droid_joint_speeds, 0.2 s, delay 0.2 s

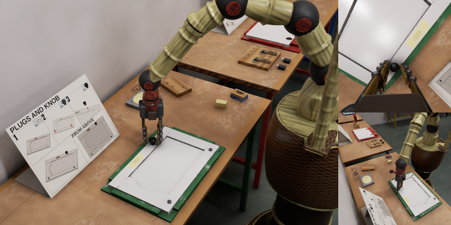R joints -29 33 33 76 -1 37 -101, 583 305 57, 0 -1 -100, 76 64 -1, 38. Torso joints 235. Base. Camera -229 1390 1189, 45 -67 -60, -83 -55 -1

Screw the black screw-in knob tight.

[0.00, 0.01, -0.01, 0.00, 0.02, 0.02, -2.11, 0.86, 0.000, 0.000, 0.000, 0.00]
